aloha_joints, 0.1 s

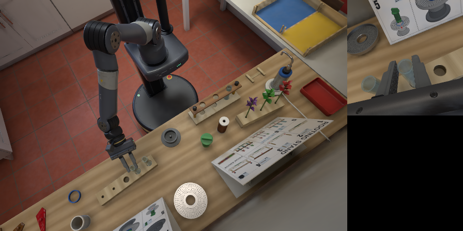R joints 50 54 83 -84 -34 -125, 550 -395 926, 81 -10 -57, -13 -99 0, 25. Torso joints 531. Base. Camera 820 -246 1815, -39 14 -91, 53 84 -10
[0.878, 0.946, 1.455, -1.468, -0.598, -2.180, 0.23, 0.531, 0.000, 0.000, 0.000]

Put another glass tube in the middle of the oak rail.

[0.879, 0.891, 1.465, -1.534, -0.595, -2.100, 0.18, 0.531, 0.000, 0.000, 0.000]
